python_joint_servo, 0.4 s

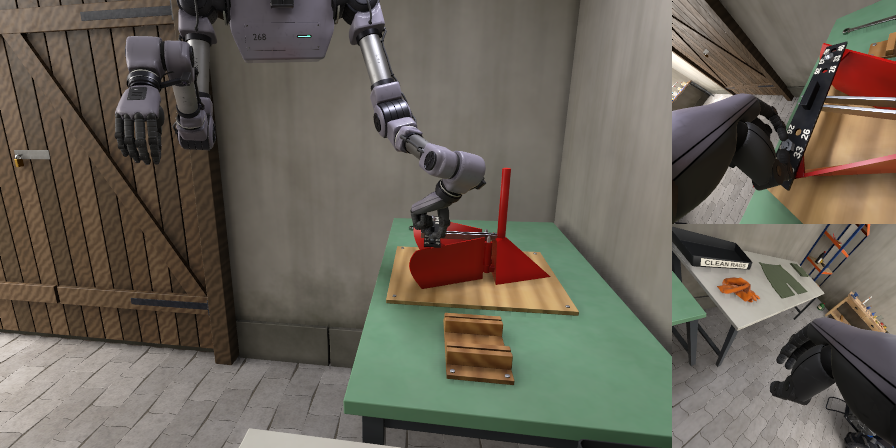R joints 8 5 124 4 -94 3, 474 -290 395, 0 0 -100, 100 0 0, 27, tips 15 26 125, 22 68 126, 5 68 125, -13 68 121, -33 69 109. L joints 16 11 63 27 -113 -152, 356 340 132, 0 0 -100, 86 51 0, 4, tips 14 -33 107, 22 -59 110, 5 -45 63, -12 -43 56, -28 -40 51. Torso joints 733. Base. Camera 1425 -64 516, -95 14 -29, 15 99 -3
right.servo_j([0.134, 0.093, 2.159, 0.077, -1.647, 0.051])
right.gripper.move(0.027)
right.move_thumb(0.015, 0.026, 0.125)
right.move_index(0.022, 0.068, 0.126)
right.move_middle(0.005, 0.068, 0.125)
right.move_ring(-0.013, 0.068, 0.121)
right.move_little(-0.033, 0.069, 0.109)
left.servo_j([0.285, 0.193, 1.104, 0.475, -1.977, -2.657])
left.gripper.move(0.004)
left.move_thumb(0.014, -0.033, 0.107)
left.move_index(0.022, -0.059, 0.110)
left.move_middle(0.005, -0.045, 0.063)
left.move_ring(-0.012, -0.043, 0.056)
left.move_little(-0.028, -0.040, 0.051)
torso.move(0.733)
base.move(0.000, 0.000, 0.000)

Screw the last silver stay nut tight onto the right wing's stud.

right.servo_j([0.133, 0.093, 2.159, 0.077, -1.648, 0.051])
right.move_index(0.023, 0.068, 0.126)
right.move_ring(-0.013, 0.069, 0.122)
right.move_little(-0.033, 0.068, 0.109)
left.servo_j([0.217, 0.294, 1.195, 0.779, -1.851, -2.250])
left.gripper.move(0.007)
left.move_thumb(0.014, -0.031, 0.107)
left.move_index(0.022, -0.060, 0.110)
left.move_little(-0.027, -0.040, 0.051)
